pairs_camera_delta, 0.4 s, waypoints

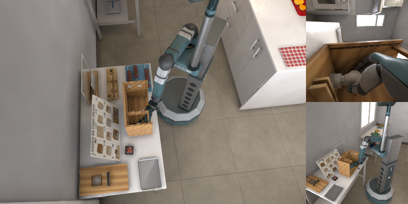R -100 173 1631, -72 59 37, 11 62 -78, 45, tips 15 17 124, 21 77 126, 4 76 125. Base. Camera 2426, 1 -40 -92

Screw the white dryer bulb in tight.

position x=+0 y=+0 z=+1 rotation rx=-0.7 ry=-3.1 rz=+0.7 grip=-1 thumb thumb_x=+0 thumb_y=+1 thumb_z=+0 | base forward=+0 left=+0 turn_left=+0.0
